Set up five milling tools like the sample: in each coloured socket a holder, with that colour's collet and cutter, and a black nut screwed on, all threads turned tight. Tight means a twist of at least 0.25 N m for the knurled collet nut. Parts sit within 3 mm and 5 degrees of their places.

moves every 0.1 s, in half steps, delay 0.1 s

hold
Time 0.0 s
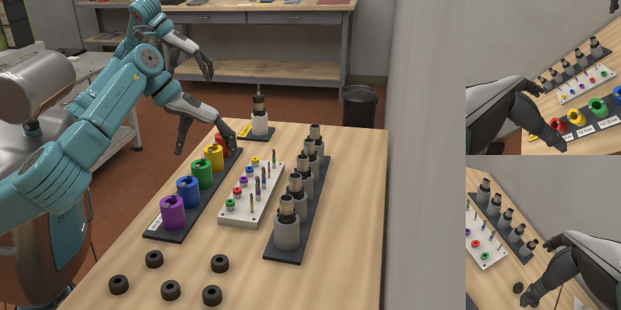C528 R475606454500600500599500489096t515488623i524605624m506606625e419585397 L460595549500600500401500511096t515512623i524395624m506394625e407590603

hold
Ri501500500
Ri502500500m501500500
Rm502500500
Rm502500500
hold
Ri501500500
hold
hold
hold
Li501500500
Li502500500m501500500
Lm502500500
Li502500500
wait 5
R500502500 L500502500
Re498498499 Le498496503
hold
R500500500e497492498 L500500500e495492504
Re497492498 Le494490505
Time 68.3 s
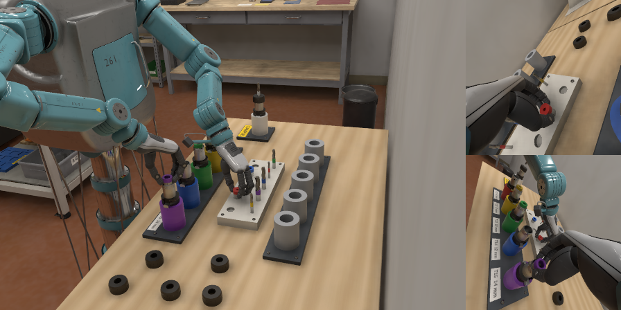C528 R448635476501600500590499544019t515530624i524564625m507563625e386552414 L490661499500600500430500572020t515470624i524435625m507434624e467596588

R500498500t500499500i500501500m500501500 L501466503
R500484500t500499500i500501500m501502500 L499450519500502500500
R504468505t500498500i500502500m500502500 L495444538500504500500e527478548
R521464522500504500500t500498500i500503500m500502500 L492444565500508500500t501493499i499504500m500504499
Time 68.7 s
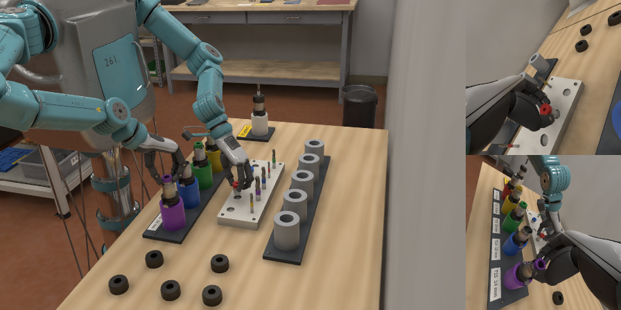C528 R448632476501600500590499544022t515529625i524565625m507565625e385551414 L490654502500600500431500572020t515470624i524435625m506434625e471593594

R542472541500506500500t500494500i500506500m500506500 L489452585502512501500t501492498i499504499
R561494559500510500500t500493500i500506500m500506500 L488458599501512503500m500504498
R573514570500512500500 L486460600501512503500t501491497i499506498m500505498
R577530575500514500500e617538552 L486460600502512501500t501491498i499505499
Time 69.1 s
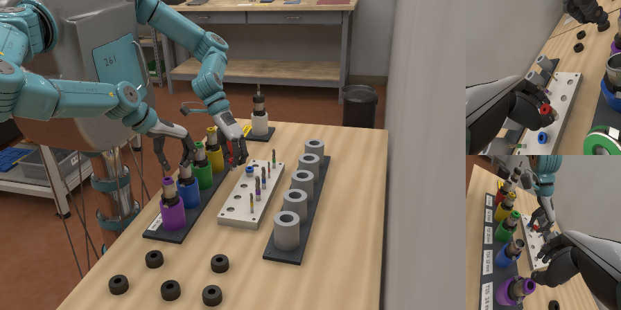C528 R458629486500600500592500539033t515523625i524571625m507571625e403554419 L487643520500600500436501577019t515469624i524436625m507435625e474588615

R576538577500514500500e609542564 L488460599500514500500e501456603
R575542574501514498500e595546571 L486460600500514500500e493448605
R575544574501512498500 L488460601502512501500e484444603
R576542573499512497500 L486460600502512501500e474440601
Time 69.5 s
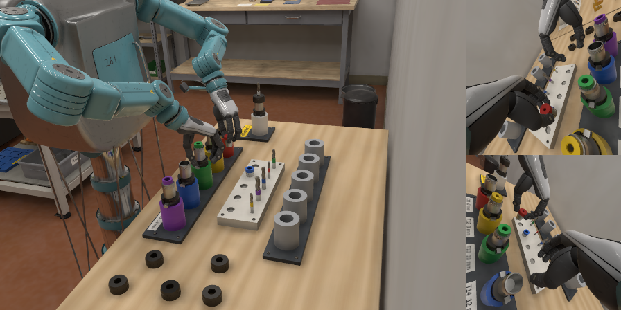C528 R474637502500600500596500530036t515521625i524572625m507572625e424563434 L484635541501600499444501583019t515469624i523436625m507435625e472578637

R575542574498514499500 L488462599501512503500
R576542573498514499500 L487468596501512503500
R575546571501512498500 L489478590502512501500
R569550565501512498500 L491494572500510500500
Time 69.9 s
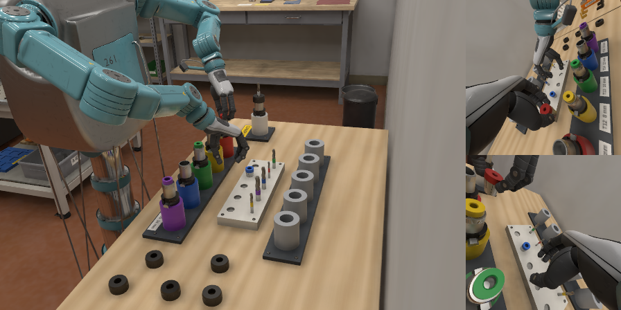C528 R489646518500600500598501520036t515521625i524572625m507572625e436572454 L481628561500600500452500587019t515469624i523436625m507435625e463565656

R559554556499510497500e527536592 L493506549500506500500
R538556533499506497500e513530565 L495510528
R515552513t500505500i500498500m500497500 L499506516502502501500
R504536498t500511500i500492500m500492500
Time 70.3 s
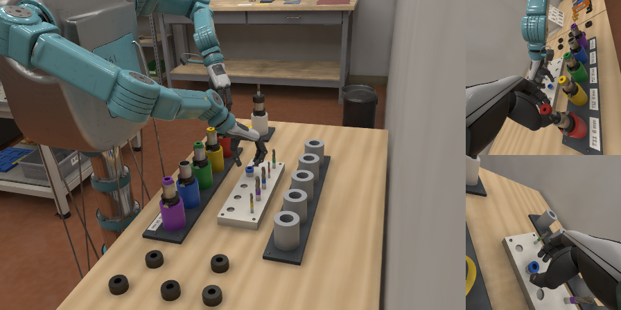C528 R500657528500600500599500514036t515521625i524572625m507572625e439579468 L480628571500600500455500589019t515469624i523436625m507435625e458561662

R499520497t500513500i500489500m500488500 L501500503
R501510498t500506500i500489500m500495500
Rt500499499i500495500m499500499
Rt500505499i499500500m499497499
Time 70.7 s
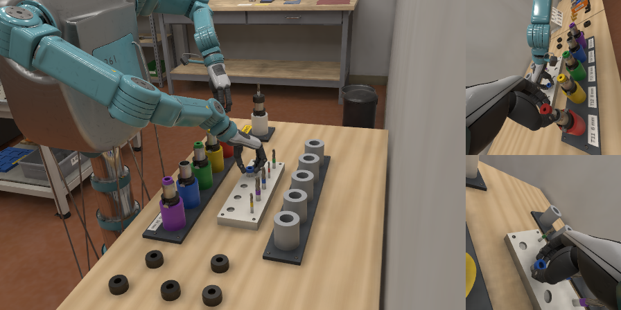C528 R500661528501600500599499514020t515529625i524562626m507564626e439581469 L480629571500600500456500590019t515469624i523436625m507435625e458561662

Rt501510497i499500499m500495498
Rt501510498m500495499
Rt501510498i500498499
hold
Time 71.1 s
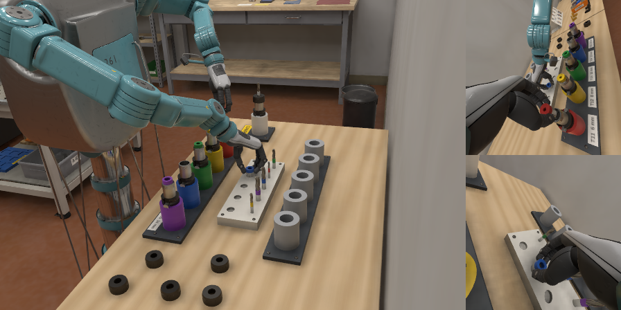C528 R500661528501600500599499515019t515530625i524563625m506564626e439581469 L480629571500600500456500590019t515469624i523436625m507435625e458561662

Ri499497499
R501492498t500511497i499496499m500494498 L498504499
R499476497t500512497 L498512499
R487456494m500493498 L498518499
R467440482500498500500t500509497i499497499m500494498 L500522500
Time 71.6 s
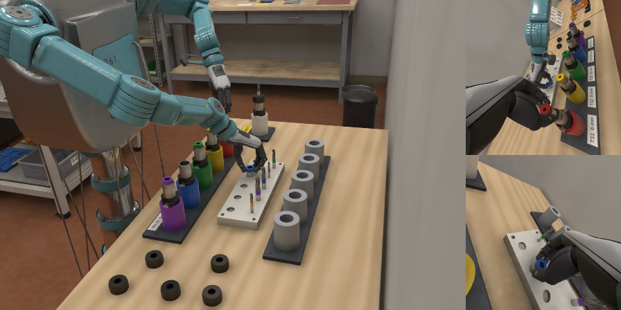C528 R499658527501600500599499514018t515531625i524563625m507564626e439579466 L480630571500600500456500590019t515469624i523436625m507435625e458562662

R447434468500494500500e489458429 L499522502
R432436458500492500500t500510497i499496499m499493497e480456420 L500516500
R424440452499492502500t500512497e469460418 L498510499
R419442451499494502500e463462423
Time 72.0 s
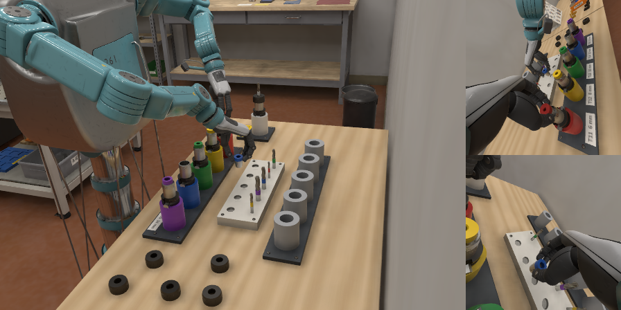C528 R486643519501600500598499519018t515531624i524563625m506564626e434570450 L480635571500600500456500590019t515469624i523436625m507435625e458564661

R419442451501494503500m500493498
R419440451501492503500
R419446451499492502500
R421456452499492502500
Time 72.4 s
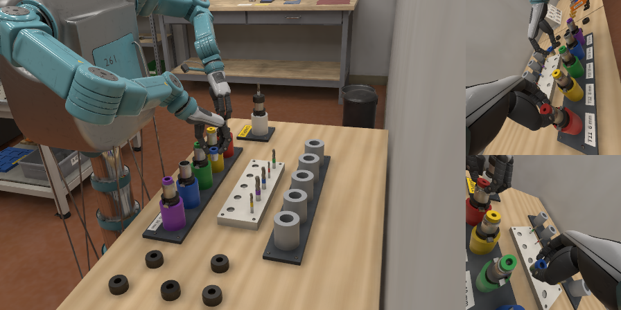C528 R471632510501600500597499523018t515531625i524563625m506565626e424563434 L480635571500600500456500590018t515469624i523436625m507435625e458564661

R432472458499494502500e443476448
R447494468499496502500e455486464
R464506478500496500500e467494477
R478510487e479500488
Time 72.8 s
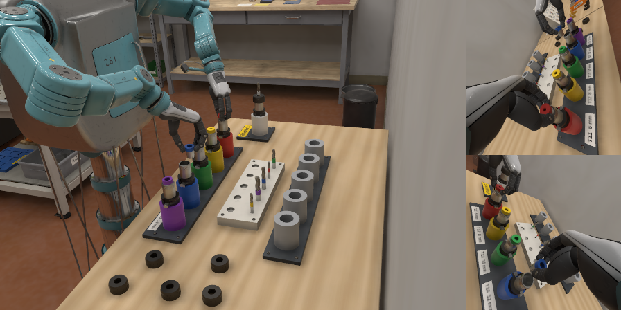C528 R458627501501600500596499527018t515531625i524563625m506565626e414560426 L480635571500600500456500590018t515469624i523436625m507435625e458564661

R490506493e489502495
R496502499501500503500
hold
Rt499511497
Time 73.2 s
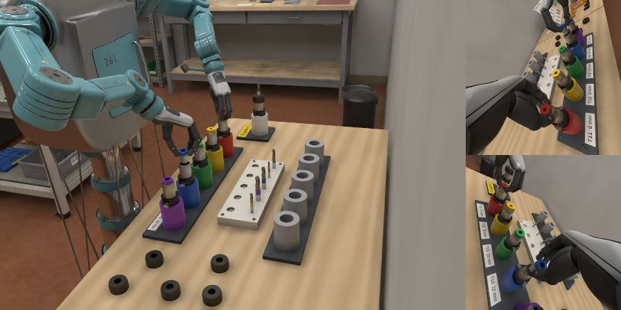C528 R456629500500600500596500528018t515531625i524563625m506565626e413560425 L480635571500600500456500590018t515469624i523436625m507435625e458564661

hold
R500504500 Lt500495499i500502500m500502500
R500512500 Lt500499500i500501500m500501500
R499518502 L500492500t500501500i500499500m500499500
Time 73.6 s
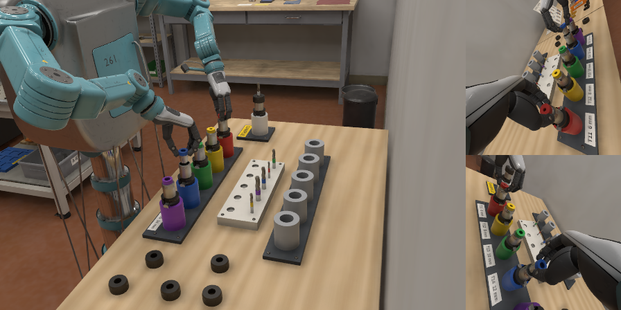C528 R456629500500600500596500528018t515531625i524563625m506565626e413561425 L480635571500600500456500590019t515470624i524436625m507435625e458564661

R499524502 L500476500t500501500i500498500m500498500
R500522500 L500470500t500502500i500497500m500497500
R500516500 L500476500t500505500i500496500m500496500
R500510500 L500486500m500497500
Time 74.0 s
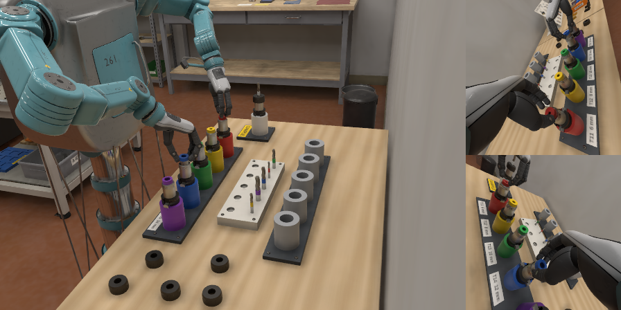C528 R456634500500600500596500528018t515531625i524563625m506565626e412563426 L480630571500600500455500590025t515473625i524433625m507432625e458562662

R500506500 L500494500
Li500499500
hold
hold
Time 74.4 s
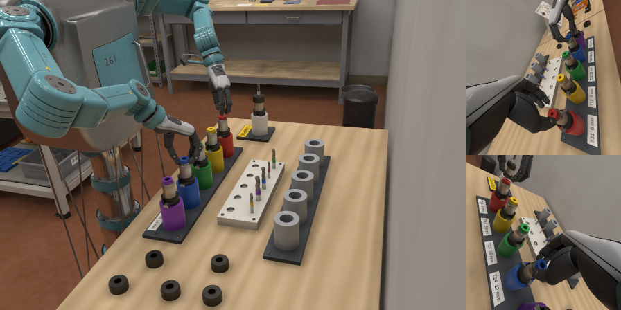C528 R456635500500600500596500528018t514531625i523563625m506565626e412564426 L480629571500600500456500590030t515476625i524431625m507430625e458561662

Rt500505499i500498500m500496499
Rt501500500i500499500m500499500
Rt500499500i500501500m500501500
Rt500499500i500502500m500502500
Rt500498500i500503500m500502500
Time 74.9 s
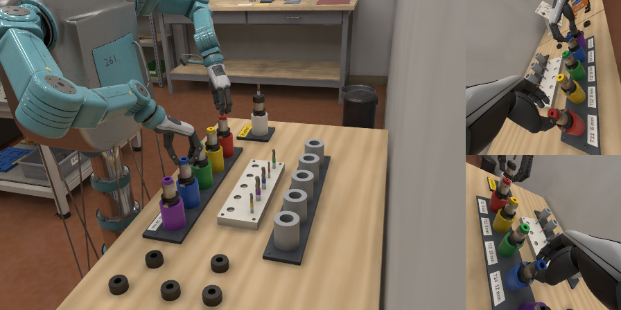C528 R456635500500600500596500528022t515529625i524564625m506566627e412564426 L480629571500600500456500590030t515476625i524431625m507430625e458561662

Rt500497500i500503500m500503500
Rt500494500i500505500m500504499
Rt500496500i500503500m500503499
Ri500502500m500501499
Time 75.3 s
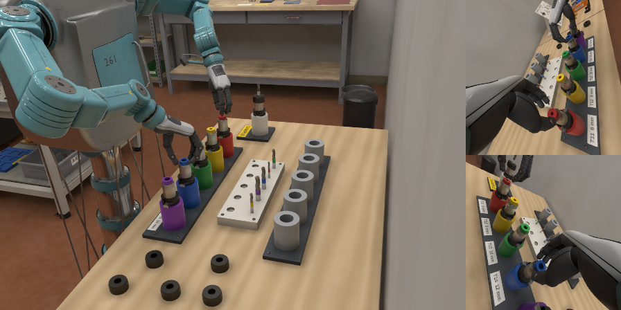C528 R456635500500600500596500528031t514524625i524569625m506570626e412564426 L480629571500600500456500590030t515476625i524431625m507430625e458561662

hold
R500492500
R500476500t501500500
R500468500
R500476500
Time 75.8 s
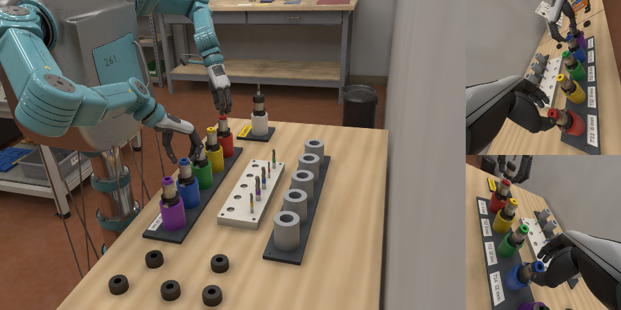C528 R456631500500600500596500528031t515524625i524569625m506570625e412562425 L480629571500600500456500590030t515476625i524431625m507430625e458561662

R500486500
hold
hold
hold
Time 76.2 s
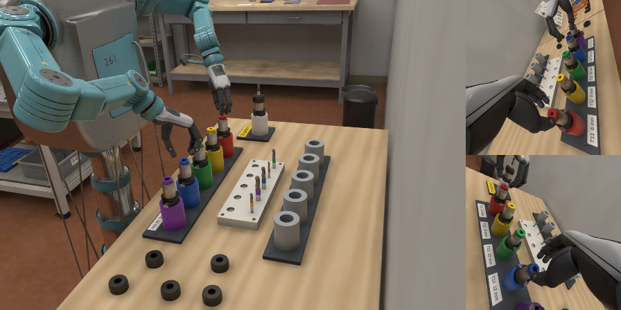C528 R456629500500600500596500528031t515524625i524569625m506570625e412561425 L480629571500600500456500590030t515476625i524431625m507430625e458561662

Rt500499500i500502501m500499500
Rt500491501i499511502m499491494
Rt500479501i497524501m499481479
Rt500472500i494528499m500475460
Rt500472497i495523497m501484459
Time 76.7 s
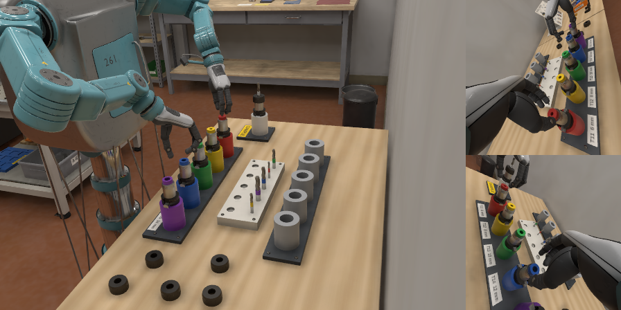C528 R456629500500600500596500528056t515501626i520596627m505546595e412561425 L480629571500600500456500590030t515476625i524431625m507430625e458561662

Ri494514497m501495475
Rm501498490
Rm500500495
hold
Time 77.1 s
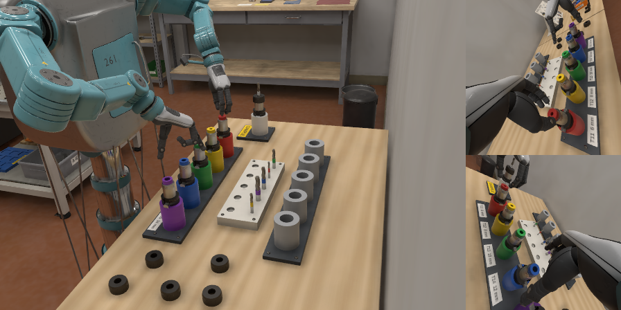C528 R456629500500600500596500528071t515488623i515604624m506543577e412561425 L480629571500600500456500590030t515476625i524431625m507430625e458561662

hold
Rm500500499
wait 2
Lt500503501i500496501m499502499
Lt500512502i498485502m498514490
Lt500525501i495475501m498522474
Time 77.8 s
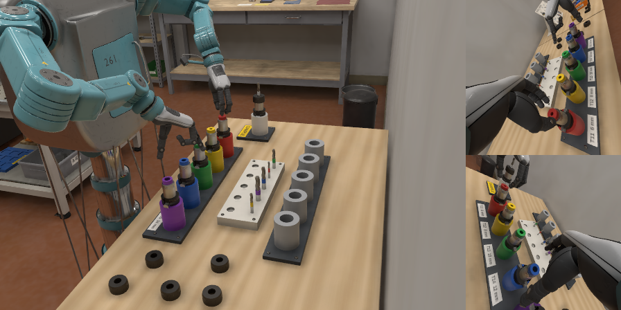C528 R456629500500600500596500528071t515488623i515603624m506544574e412561425 L480629571500600500456500590034t515479626i523425627m506434622e458561662

Lt500530498i495471498m500523457
Lt500525496i494478496m500512462
Li497488497m501504480
Li497496498m501502493
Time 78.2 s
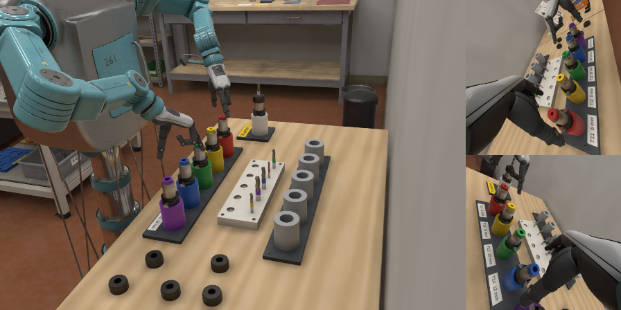C528 R456629500500600500596500528071t515488623i515603624m506544574e412561425 L480629571500600500456500590069t515510623i517395624m505456578e458561662

Lm501500496
hold
hold
hold
hold
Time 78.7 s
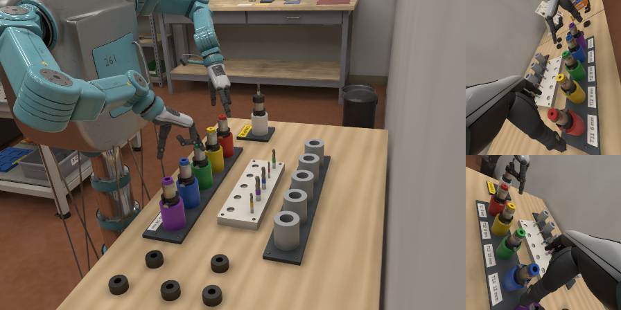C528 R456629500500600500596500528071t515488623i515604624m506544574e412561425 L480629571500600500456500590071t515512623i516395623m506456574e458561662

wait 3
R503492499t500507502i500497501 L501494498t501494502i500506502
R506484499t500512502i500492501 L505486496t500486502i499514502
R507472500t500515501i500487501e507476497 L509478494500498500500t501484499i500518496
R508462498t500512497i500489498e508468498 L511472491t500487495i500513494
R514454497500502500500t500509493i500490492 L515466486499496502500t500489489i500510487
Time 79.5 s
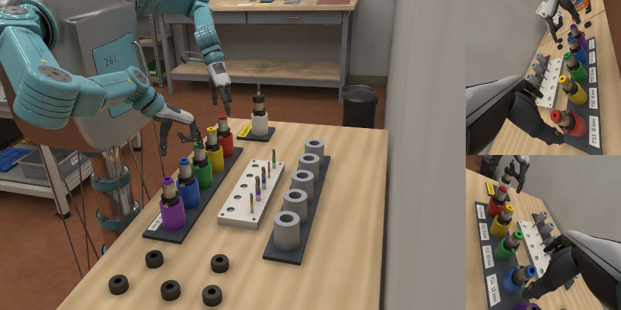C528 R457625500500600500596500528052t515501625i515592626m506544574e413556425 L481625570500600500455500589048t515497624i515412623m506456574e459560662

R522450496t500510486i500489484 L519464484500496500500t501489484i501511486
R529456496500502500500t501510485i501490484 L524470480500494500500t501489487i501511489
R537468496500502500500t501510489i501491490 L526482477500494500500t501488492i501510495
R541486494500504500500t501512494i501490496 L530498475500494500500t501490497
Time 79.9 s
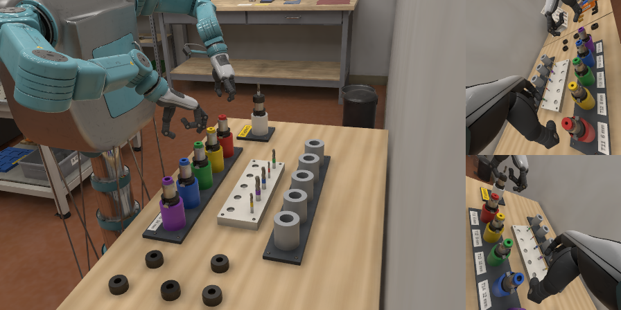C528 R463615499500600500597500526030t516516609i516577608m506544574e415550425 L486619566500600500451500587025t517482607i516427608m506456574e463561658

R542504492i501494499 L532510471500492500500i501505500
R545522492500504500500t501504499i501495500 L537522467500490500500t501494500i501505500e528518466
R549532493500504500500i500497500 L538530466498492499500t499503500i500502499
R553538493500504500500t500499500e523514519 L541532465498492499500i500502500
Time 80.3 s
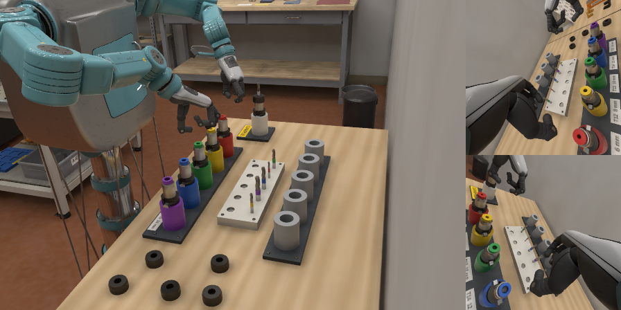C528 R473618498500600500597500524019t517523607i517569608m506544574e419552427 L494623559500600500446500584015t517475606i517433607m506456574e468565651

R553542493500504500500t500501500e523516519 L538534466500490500500t500499500i500501500
R555544492499506497500t499500500i500499500e524520522 L538536466501490498500
R555544492t500503499i501496499m500500498 L540536464501492498500
R555542492500504500500t500501500i500499500m500499500 L541534465498492499500t500500499i500501500
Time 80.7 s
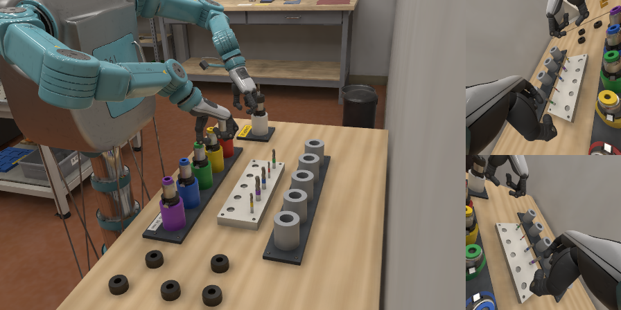C528 R484627497500600500598500520017t517524606i517567607m506544574e424555432 L502630552500600501441499581014t517474607i517433607m506456574e473570642

R555544492500504500500t500503499i500498499m500500499 L540536467498490499500t500498499i501504499m500500499
R553544493501506498500t500501500i499502500m500500501 L540536467498490499500t500499500i500501500m499500500
R553544493 L540534464500490500500t500497499i500502499m500500499
R552546492500504500500i500502501 L538536466500490500500t500499501i499498501m500500501
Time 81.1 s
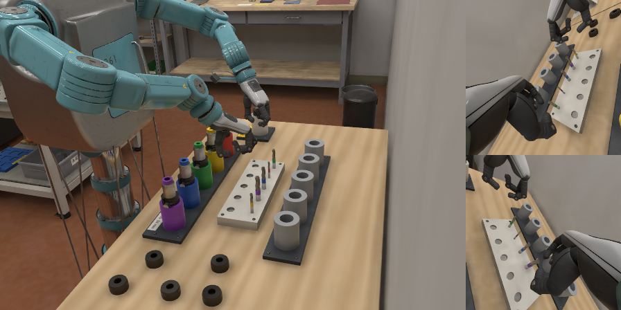C528 R496637495500600500599500517015t517526606i517567607m506543574e429561438 L511638545499600500435499576011t517472606i518436607m506457574e476576632

R547548491498504499500 L537538467501492498500
R535548495499504497500 L532542471499492497500
R524548497e512524525 L526544477498494499500
R514542497 L519544484498496499500
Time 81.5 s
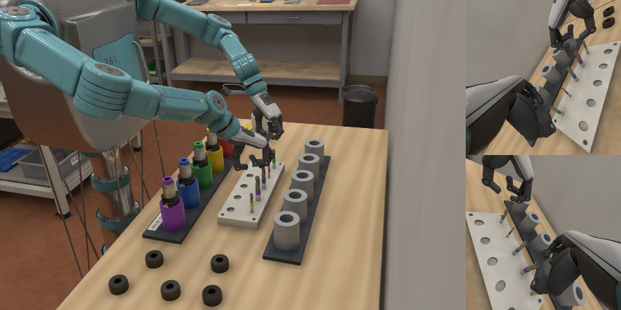C528 R503646494500600500599500515015t517526606i517568608m506544574e432567444 L517646539500600500431500573011t517472607i517434608m506457574e477581623

R508534498 L511540491
R503524499 L505534496
R500516500 L501526498
R500510500 L500520500
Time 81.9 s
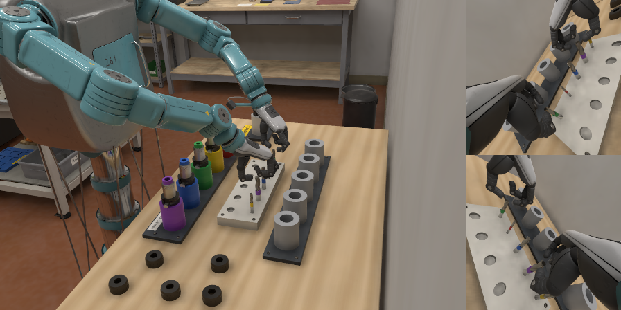C528 R505653494501600500599499515015t517526606i517568608m506544574e433570447 L519654537500600500431500572011t517472607i517434608m506457574e476584619

R500506500 L500514500500498500500
L500508500
L501504498
R500500500
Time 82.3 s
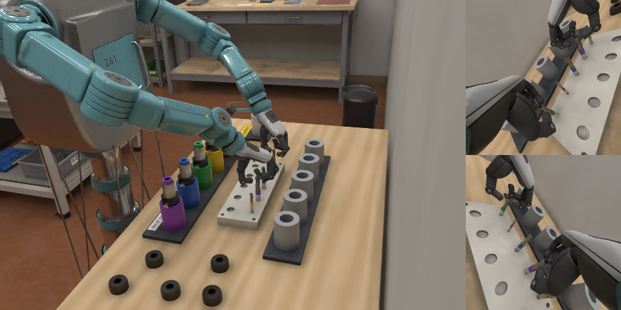C528 R505653494501600500599499515015t517526606i517568608m506544574e432570447 L519656537500600500430500571011t517472607i517434608m506457574e476585619

hold
hold
R500504500t501505500i500495500 L500502500t501495500i501505500
R500506500 L500504500
R499504502501500503500i501495500 Lt500495500i501505500e504494498
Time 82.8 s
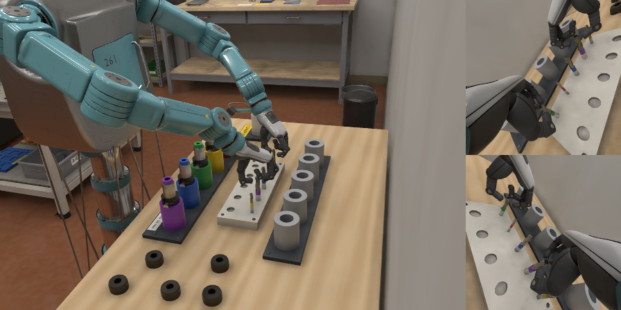C528 R505654494501600500599499515012t517528606i517566608m506544574e432571447 L519657537500600500430500571008t518470607i518436608m506457574e475585618

Ri501495500 Li501505500
R502500501500500500500i501495500 Li500505500
Rt500501500i500495500 Li500505500
R500500500t500503500i500495500 Lt500498500i500505500
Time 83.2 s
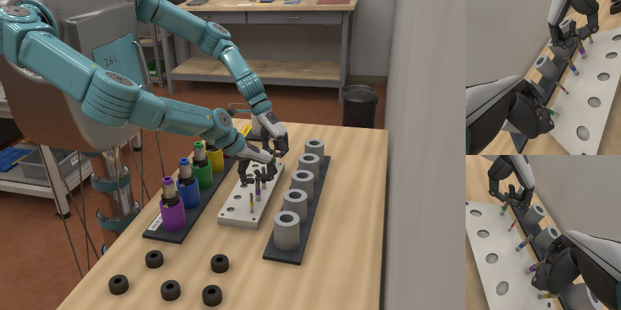C528 R505654494500600500599500515005t518531606i518559608m506544574e433571448 L519657537500600500430500571001t517466607i518443608m506457574e476585618

Rt500504500i500495500
Rt500500499i500499499 Lt500499498i500502498m500500499
R500498500t500502498i501497497m500500498 L502498501t501497497i501503497m500500497
R500496500t500504497i501496496m500500497 L502496501t501496497i501504497
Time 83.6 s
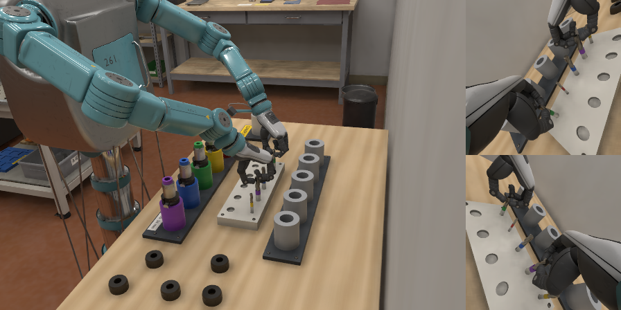C528 R505654494500600500599500515004t518532606i518558608m506544574e433571447 L519657537500600500430500571000t517466606i519444608m506457573e476585618

R500488500m500500497 L500488500t501495498i501505498m500500497
R500474500i501495498m500500497 L498476499m500500497
R496456499t500503499i501494498m500500497 L497462498m500500497
R480434498500494500500m500500497 L485444494500502500500t500495498m500500497
